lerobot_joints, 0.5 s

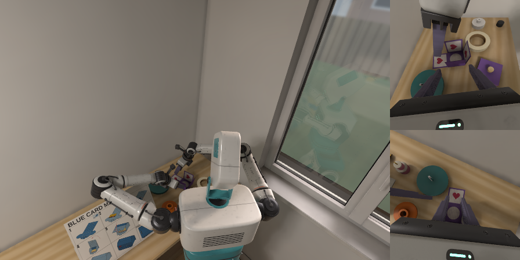R joints 109 -1 -116 69 -68 52 17, 560 106 109, 25 28 -93, 75 -66 0, 36. L joints 111 58 -123 131 -120 39 45, 461 128 96, 48 -42 -77, -66 -75 0, 87. Torso joints 330. Base. Camera -532 261 1218, 80 -18 -57, -17 -98 7
{"right_j1.pos": 108.8, "right_j2.pos": -1.5, "right_j3.pos": -116.2, "right_j4.pos": 69.4, "right_j5.pos": -68.4, "right_j6.pos": 52.3, "right_j7.pos": 16.9, "right_grip.pos": 28, "left_j1.pos": 111.5, "left_j2.pos": 58.5, "left_j3.pos": -123.3, "left_j4.pos": 130.9, "left_j5.pos": -119.9, "left_j6.pos": 38.9, "left_j7.pos": 45.0, "left_grip.pos": 68, "t1.pos": 330.1, "forward.pos": 0.0, "left.pos": 0.0, "turn_left.pos": 0.0}

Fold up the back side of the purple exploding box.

{"right_j1.pos": 109.6, "right_j2.pos": 2.7, "right_j3.pos": -117.6, "right_j4.pos": 72.2, "right_j5.pos": -69.2, "right_j6.pos": 51.6, "right_j7.pos": 19.0, "right_grip.pos": 28, "left_j1.pos": 110.0, "left_j2.pos": 52.3, "left_j3.pos": -121.5, "left_j4.pos": 126.1, "left_j5.pos": -116.4, "left_j6.pos": 36.7, "left_j7.pos": 42.2, "left_grip.pos": 68, "t1.pos": 330.1, "forward.pos": -6.8, "left.pos": -0.1, "turn_left.pos": 4.2}
